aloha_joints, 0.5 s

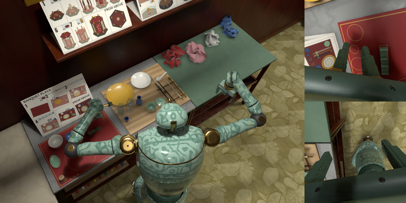R joints 136 80 -91 112 -136 151 -158, 413 -415 233, 2 0 -100, -76 -66 -1, 99. L joints 138 96 -112 130 115 -104 -20, 430 423 114, 31 3 -95, -95 -5 -31, 24. Torso joints 195. Base. Camera -459 209 1627, 53 -9 -84, -11 -99 3
[2.402, 1.673, -1.953, 2.260, 2.013, -1.812, -0.351, 0.22, 2.381, 1.400, -1.596, 1.963, -2.380, 2.640, -2.759, 0.90, 0.195, 0.000, 0.000, 0.000]

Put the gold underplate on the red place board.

[2.371, 1.623, -2.001, 2.240, 1.787, -1.375, -0.762, 0.22, 2.381, 1.400, -1.596, 1.963, -2.379, 2.639, -2.759, 0.90, 0.195, 0.000, 0.000, 0.000]
